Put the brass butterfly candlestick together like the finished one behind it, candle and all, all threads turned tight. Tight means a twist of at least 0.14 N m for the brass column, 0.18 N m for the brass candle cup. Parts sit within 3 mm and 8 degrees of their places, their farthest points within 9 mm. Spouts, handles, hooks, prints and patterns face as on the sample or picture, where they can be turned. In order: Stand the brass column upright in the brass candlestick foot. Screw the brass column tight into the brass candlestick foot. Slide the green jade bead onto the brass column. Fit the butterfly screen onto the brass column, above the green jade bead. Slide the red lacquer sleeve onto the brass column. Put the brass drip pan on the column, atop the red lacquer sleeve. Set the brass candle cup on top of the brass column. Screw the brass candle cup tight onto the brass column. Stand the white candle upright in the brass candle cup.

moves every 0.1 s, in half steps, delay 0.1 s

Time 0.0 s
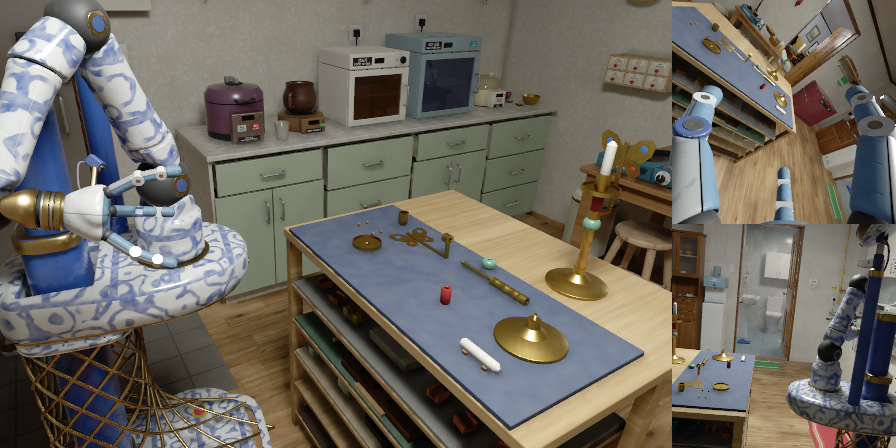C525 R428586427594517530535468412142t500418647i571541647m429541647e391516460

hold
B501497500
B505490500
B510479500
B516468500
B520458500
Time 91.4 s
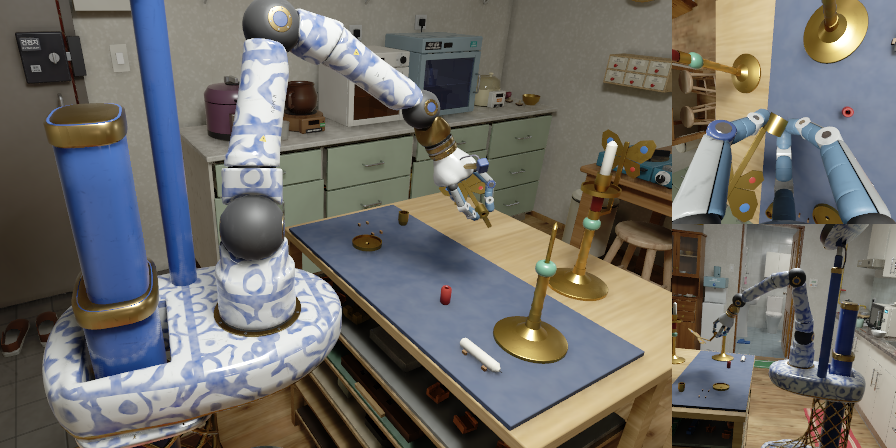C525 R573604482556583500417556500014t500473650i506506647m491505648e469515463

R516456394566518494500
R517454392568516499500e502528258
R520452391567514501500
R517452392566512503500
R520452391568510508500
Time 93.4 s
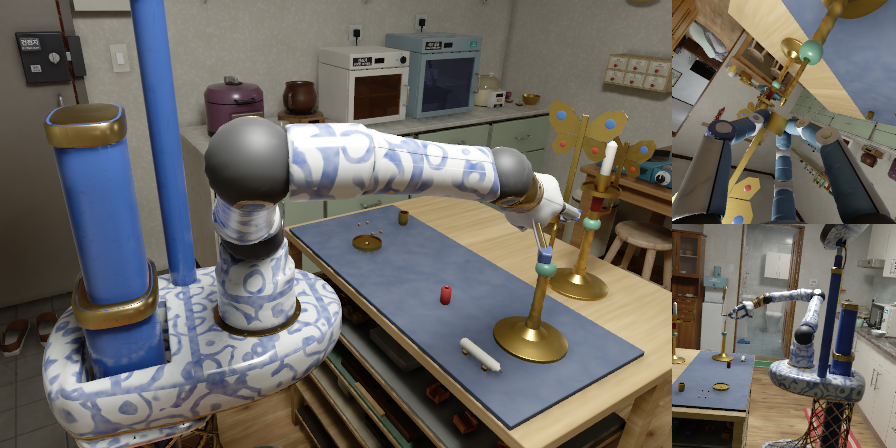C525 R587586435558548566423507563014t500473650i506506647m491505648e475544368

R521500516493466501500
R521500518495466502500
R518502514496470500500e563544495
R510506511498480499500e544538493
R507510505500490500500e524522495
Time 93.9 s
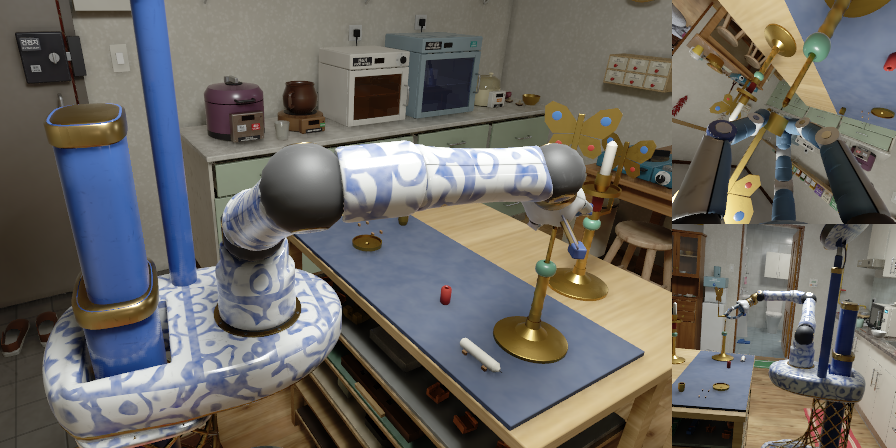C525 R591587439539552576409508541014t500473650i506506647m491505648e490551367

Re509506500
R500502500
hold
hold
hold
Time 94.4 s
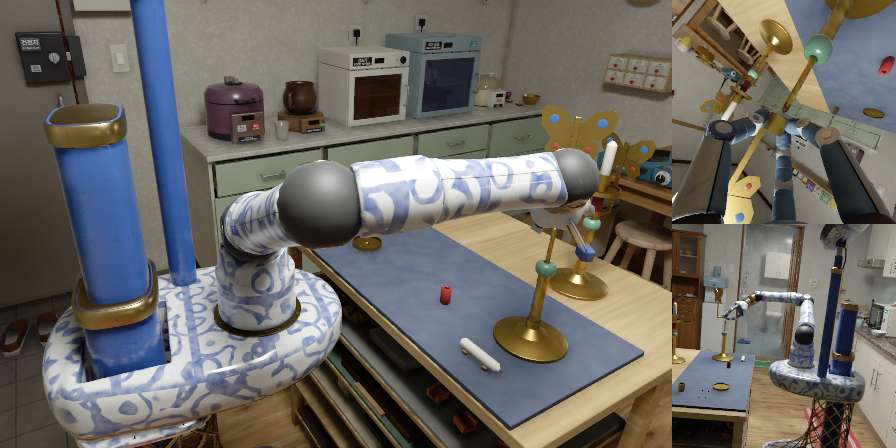C525 R592588440535553577407508537014t500473650i506506647m491505648e493554367

R500500500
R500502500
R500506500
R500510500
R500510500
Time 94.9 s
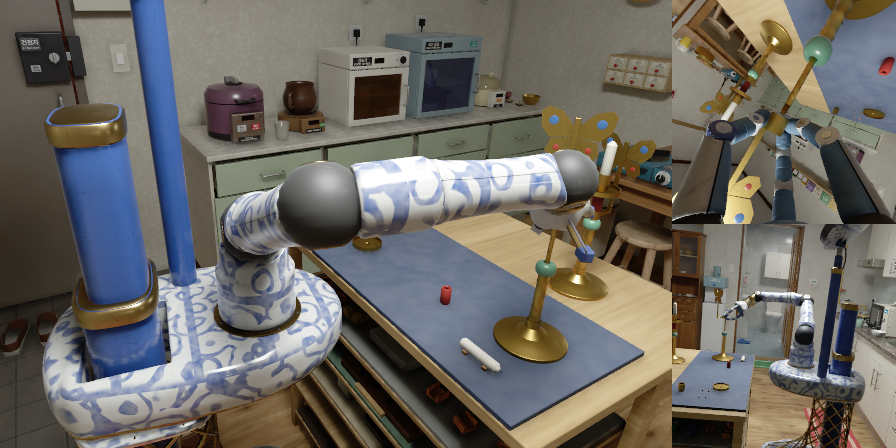C525 R592589440535553577407508537014t500473650i506506647m491505648e493554367

R500510500
R500510500
R500510500
R500510500
R500506500e502512495
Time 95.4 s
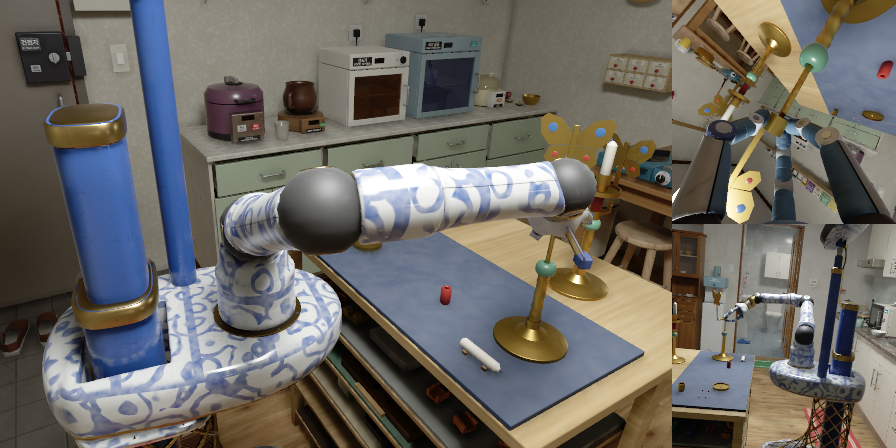C525 R592592440535553577407508537014t500473650i506506647m491505648e493556366

Re502512495
hold
hold
R500514500
R502530501
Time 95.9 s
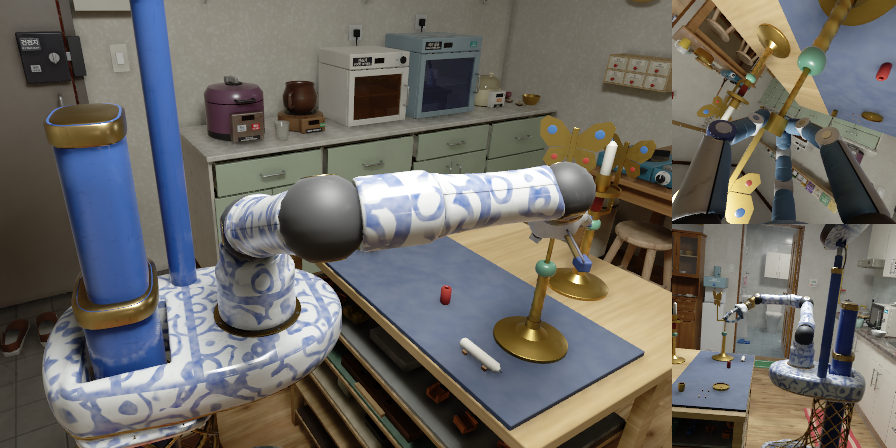C525 R592593440535553577407508537014t500473650i506506647m491505648e493557365

R502546501e507530488
R502554501e509544484
R502554501e509546484
R502546501
R502532501
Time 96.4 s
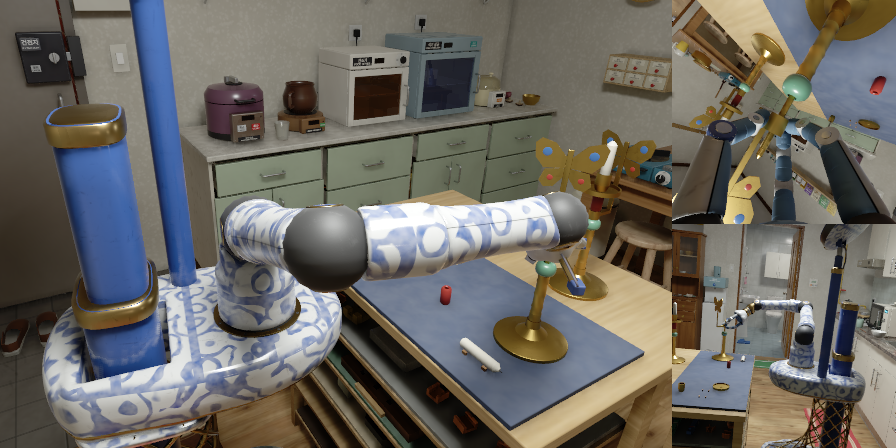C525 R592604440535552578407508537014t500474650i506506647m491505648e495565362

R502520501
R502510501
hold
hold
hold
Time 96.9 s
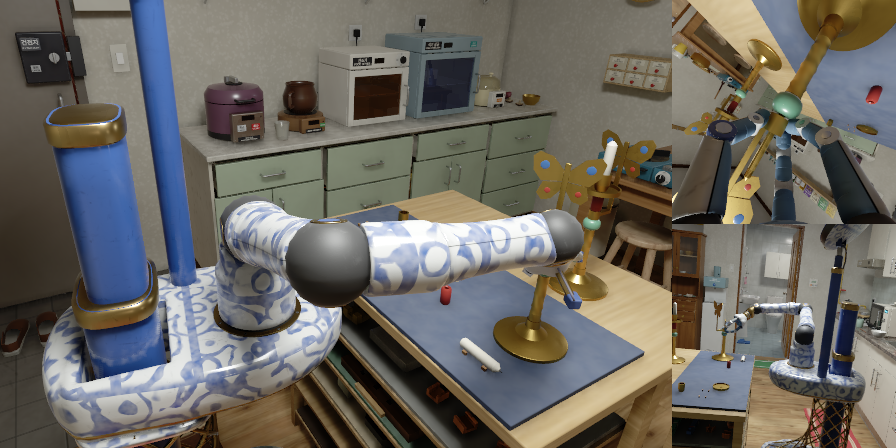C525 R592609440535552577407508537014t500474650i506506647m491505648e495568361

Rt500488499i506504500m493504500
Rt500491498
Rt500492497i507504500
R502498501t500489498i507503499m493504499
Rt500494501i508502499m493504501
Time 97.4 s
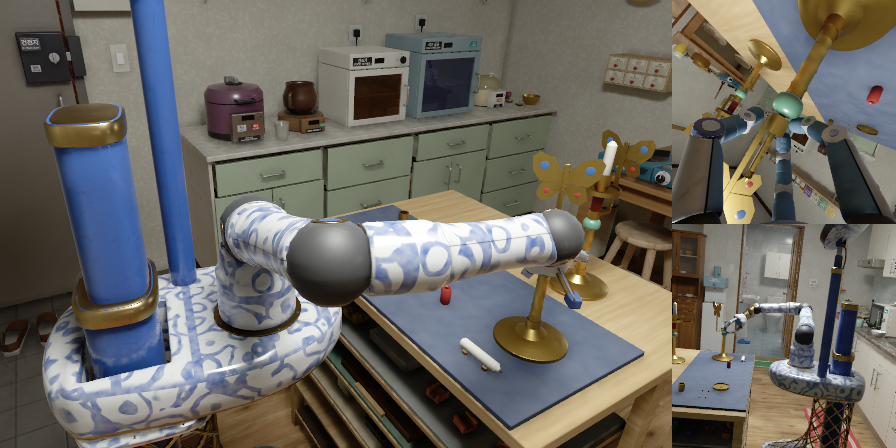C525 R592609440535552577407508537029t500465647i510510647m485508648e495568361

R500500500i508501499m495503501
Rt500501502i510503501
Ri513505503
Ri516507504
Rt500501500i510505504
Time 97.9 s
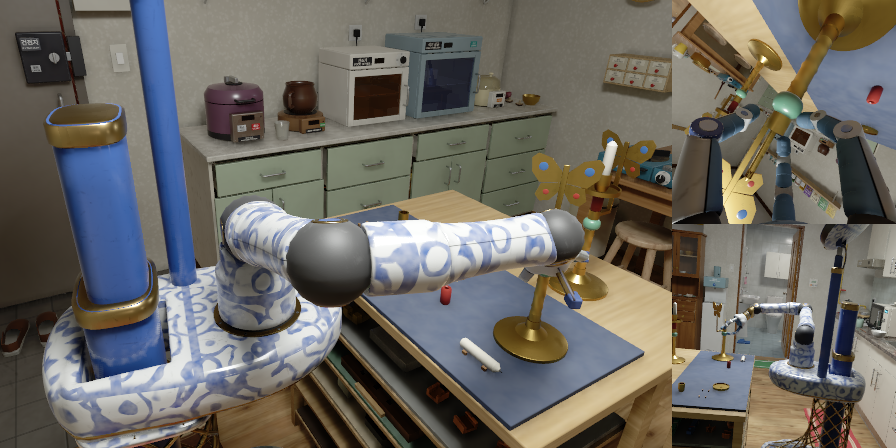C525 R592609440535552577407508537046t500460649i525516648m480512649e495568361

Rt500503499i500500501m499501499
Rt500504498i494497498
R498498499t500504498i493496497m498501498
R492490488i496497498m498501499
R482478477498500499500t500502499
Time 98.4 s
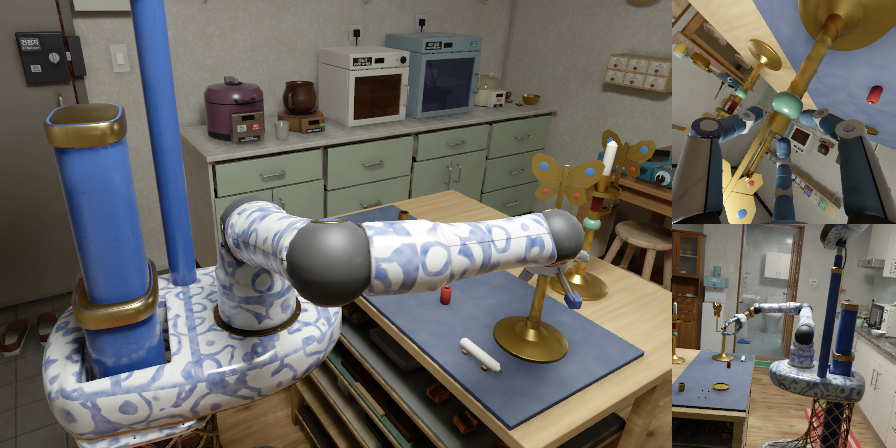C525 R592609440535552577407508537043t500465647i524515647m479512647e495568361

R473460468492498494500
R467442470483496490500
R465418495467494481500
R463406525452490470500
R456424550440486467500
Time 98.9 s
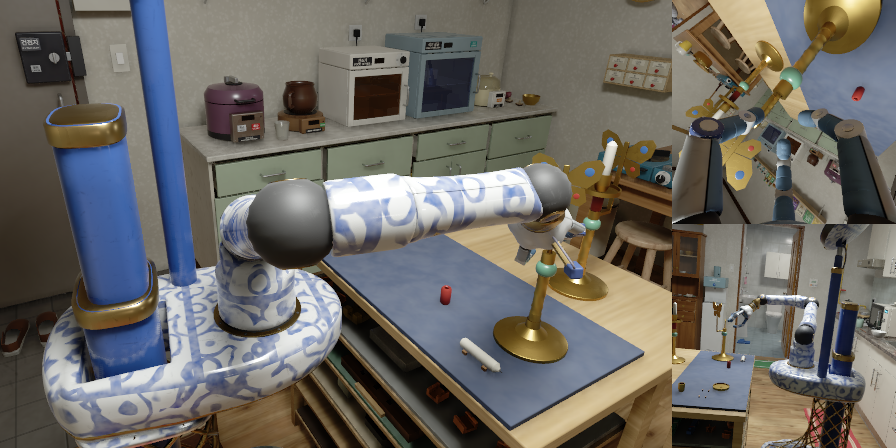C525 R584594435540561568408524532042t500466647i523514647m477513647e485557362

R446456563437484470500
R436496576435480474500
R428524584435478478500
R424542587434476482500e458402635
R423548586434476486500
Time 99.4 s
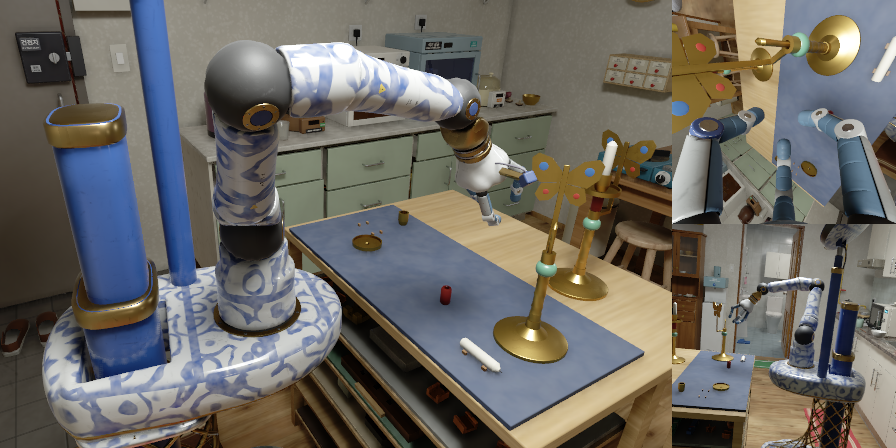C525 R569589453550580534417555493042t500466647i523514647m477513647e472527385

R426556583433476492500
R433564577434474497500e513456635
R444576567434474501500e526470645
R454584554433474503500
R464596543435474508500
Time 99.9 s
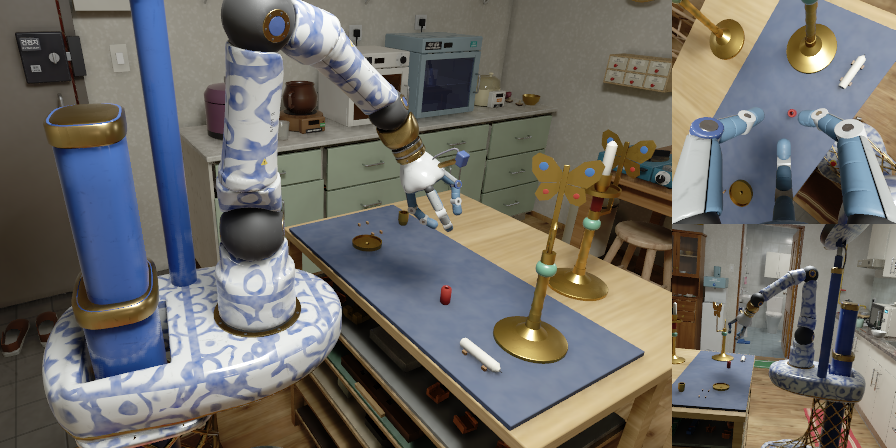C525 R552606472551586494427540444042t500466647i523514647m477513647e470511423

R472604534438476512500e469538744
R487600520449482512500e490558697
R498588505464488512500e511560638
R504562495481492509500
R509536491
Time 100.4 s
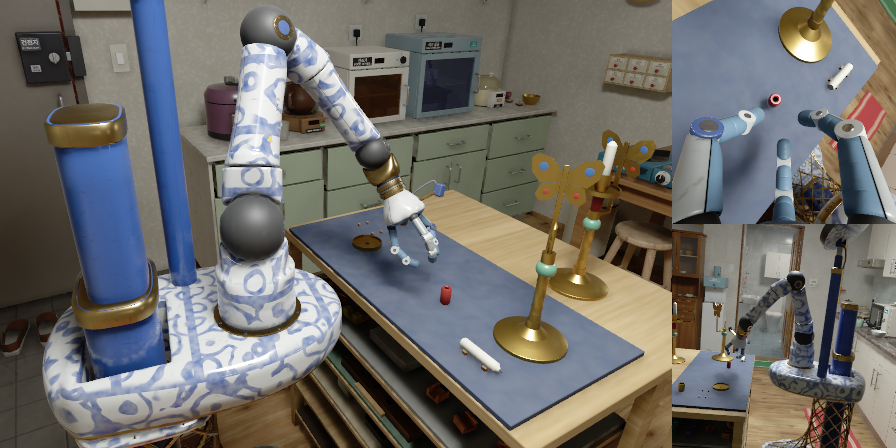C525 R547631477547580464437502422042t500466647i523514647m477513647e466520475

R508514492
R503504497
hold
hold
Rt500489500i492495500m508496499
Ri494496501m507496501
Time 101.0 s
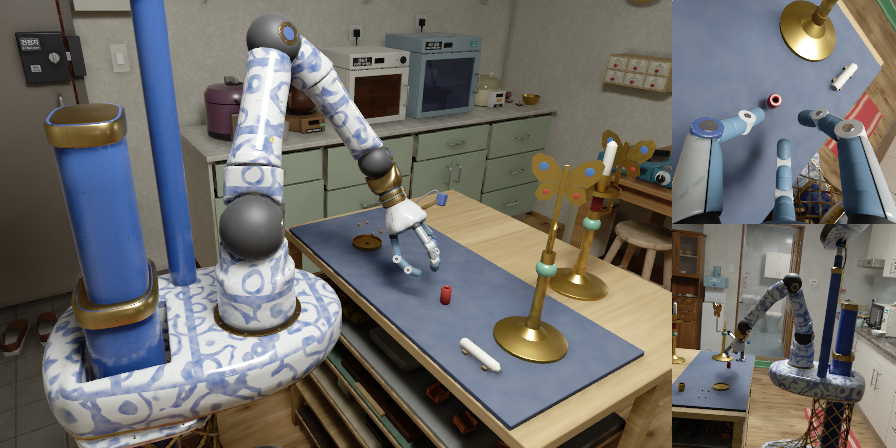C525 R548634476547581464438501422042t500466647i523514647m477513647e468523481

Ri494496501m507496501
Ri492495500m508495500
Ri491495498m510494497
Ri490494497m511494496
Ri491495497
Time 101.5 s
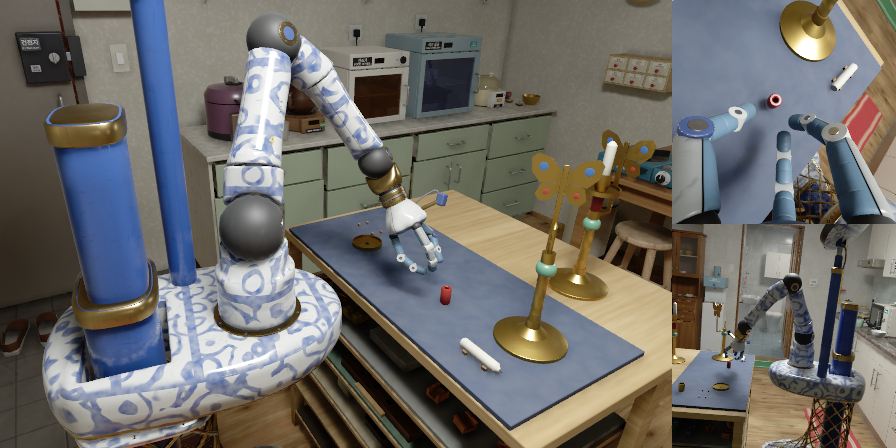C525 R548634476547581464438501422030t500455647i511507647m490506647e468523480

hold
hold
hold
R504510495m503499499
R511522490499500502500
R519538482497500501500
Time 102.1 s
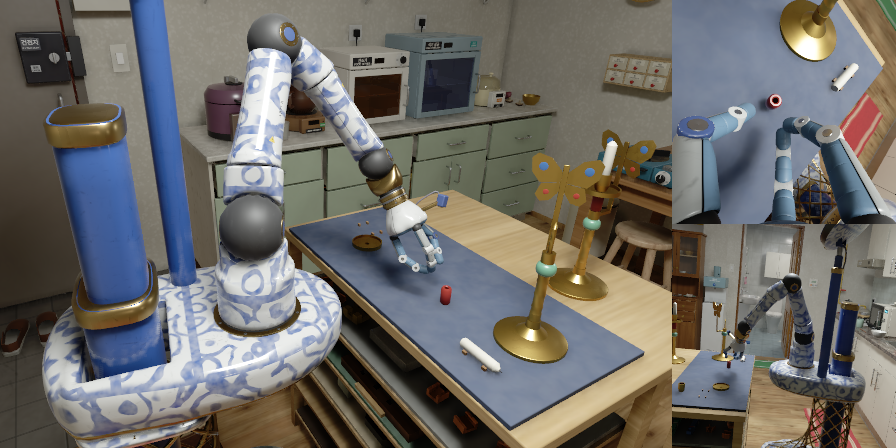C525 R549635476547581464438501422023t500455647i507503646m493503645e468524481

R525550478
R525550478
R521540481
R516526489
R512516497
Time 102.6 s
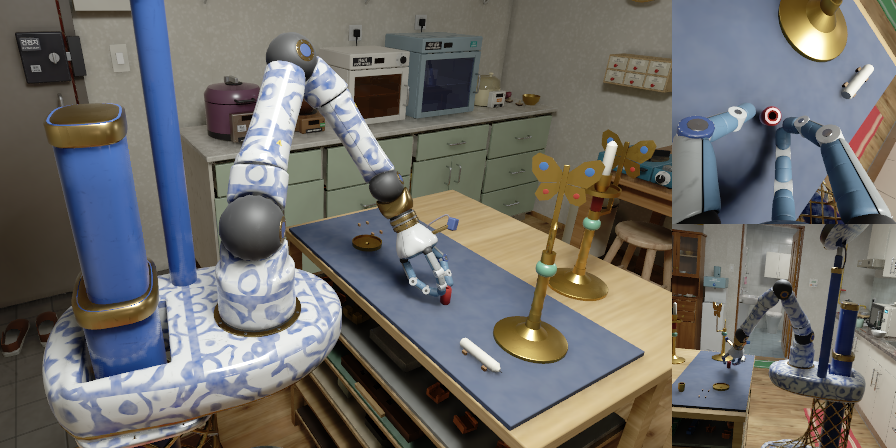C525 R555646471546580462438499422023t500455647i507503646m494502645e475532491

R508506501
hold
hold
hold
R500500500t500508501
Rt500506502
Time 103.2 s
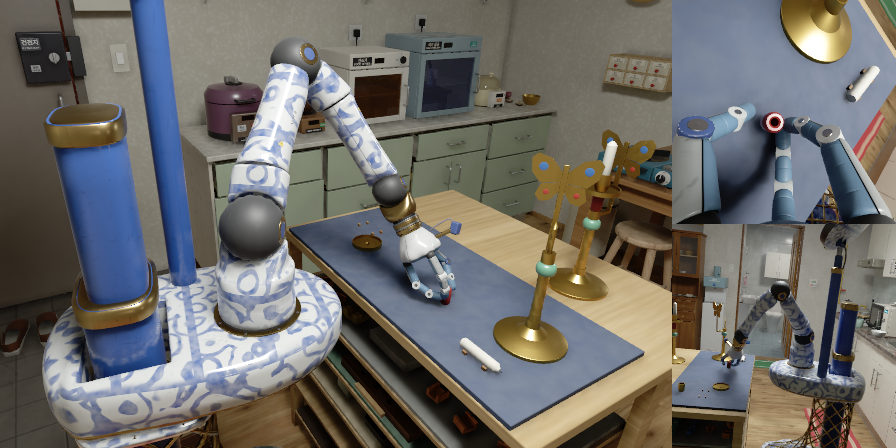C525 R556648471547580463438500422023t500455647i507503646m494502645e477534492

Rt500509501
Rt500510500
Rt500511499
Rt500511499
Rt500510499
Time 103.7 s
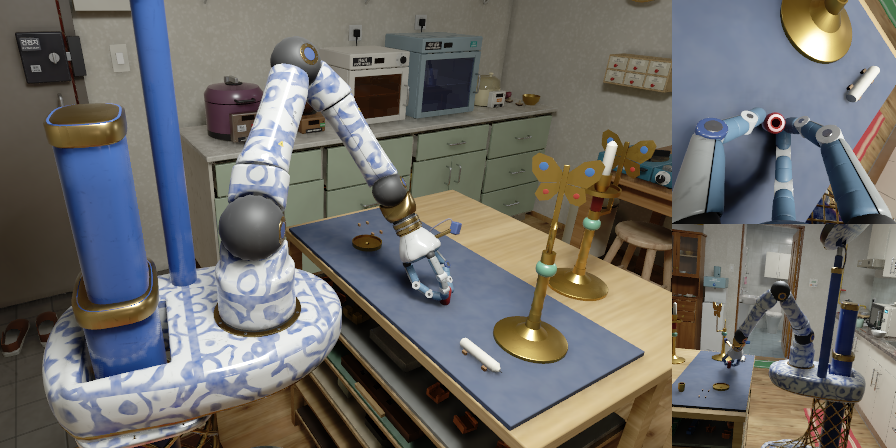C525 R556648471547580463438500422014t500469648i506504646m494503645e477534492

Rt500510499i496496497m504498498
Rt500510499i494494496m505496497
Rt500511498i494492495m507494495
Ri494490494m507492494
Ri495489494m507491494
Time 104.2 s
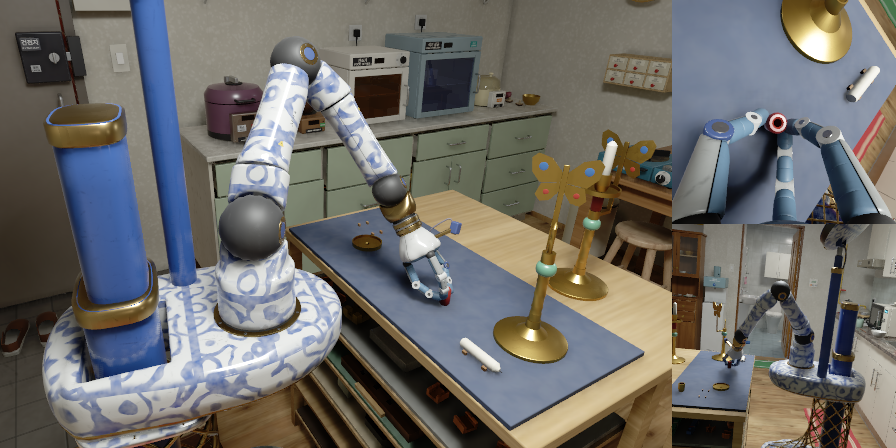C525 R556648471547580463438500422012t500471650i505505645m495504645e477534492

R500498500i495489494m506491494
R500482500
R501466498503504499500
R505452493515520491500
R507450488526536481500
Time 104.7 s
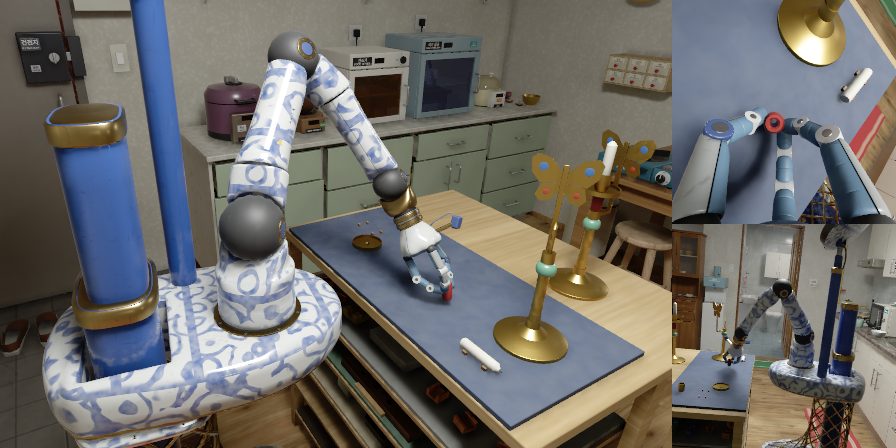C525 R556643471546581463436502423011t500470650i505502644m496503644e476531489

R511458485533546475500
R510466483537552475500
R512470483539554476500
R510472483539554476500
R512472483539554476500
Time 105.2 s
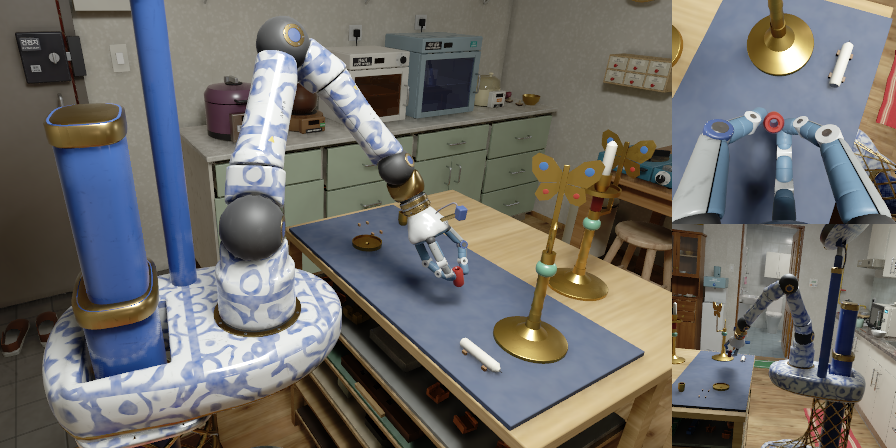C525 R559633467548582469414537464011t500470650i505502644m496503644e472525482

R512472483538554478500
R512470483538554478500
R510472483540554478500
R510472483540554478500
R513472481541554481500
